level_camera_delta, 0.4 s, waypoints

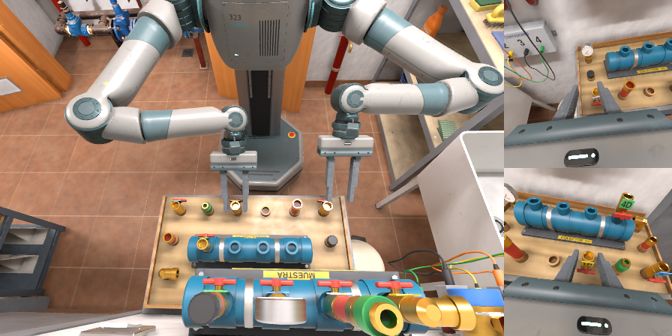R -80 728 220, -2 65 -76, -100 0 2, 46. L 211 669 227, -2 67 -74, -100 0 2, 46. Base. Camera 796, -4 90 43, 100 4 0

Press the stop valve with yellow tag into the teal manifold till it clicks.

R500509497500500500500 L500500500500500500499 B500500500
